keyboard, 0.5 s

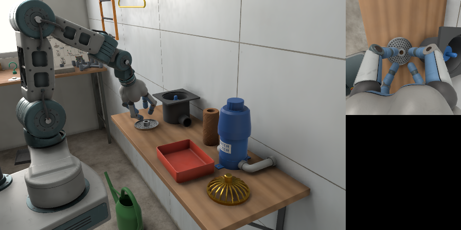R -139 410 1056, 20 89 41, 94 -7 -32, 41, tips 0 -30 158, 30 0 157, 0 30 157, -30 0 157. Base. Camera 484, -2 38 93, 100 4 0

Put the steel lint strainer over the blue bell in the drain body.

> d6 f20 w12 k13 j4
